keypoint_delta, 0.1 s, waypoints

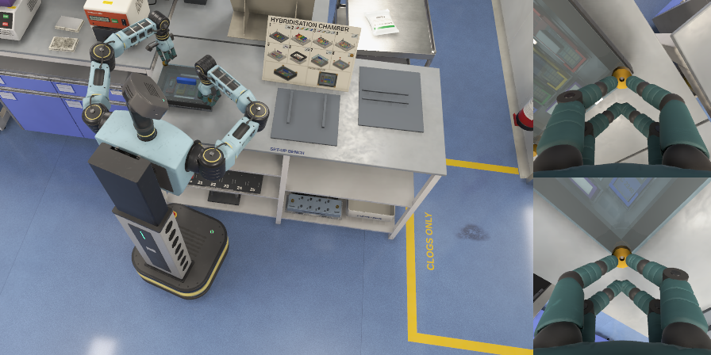R -206 1572 1254, 0 100 0, 81 0 58, 8, tips 17 -12 131, 19 12 131, -19 4 130, -19 -6 130. L -421 1571 1500, 0 100 0, -65 0 76, 8, tips 19 12 132, 19 -13 132, -19 -5 130, -19 4 130. Base. Camera 1660, 2 88 48, 100 -3 0

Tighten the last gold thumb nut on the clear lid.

R488502497504499516498499482t501525486i500465477m500467474r500531477 L504501488517500499482500502t500473484i500538474m500531477r500469476 B500500500
